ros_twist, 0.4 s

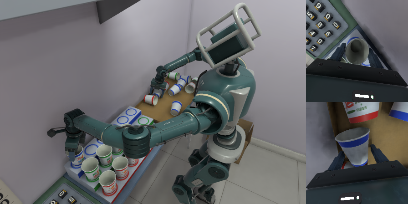R 520 -214 887, 17 3 -99, -96 -24 -17, 79. L 525 536 1016, 20 15 -97, 60 -80 0, 66. Base. Camera -64 815 1703, 41 -69 -60, -86 -51 -1

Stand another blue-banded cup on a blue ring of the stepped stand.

right_twist: {linear: {x: 0.000, y: 0.000, z: -0.007}, angular: {x: 0.00, y: 0.00, z: 0.00}}
right_gripper: {position: 0.050}
left_twist: {linear: {x: 0.000, y: -0.001, z: -0.002}, angular: {x: 0.00, y: 0.00, z: 0.00}}
left_gripper: {position: 0.082}
cmd_vel: {linear: {x: 0.000, y: 0.000}, angular: {z: 0.000}}
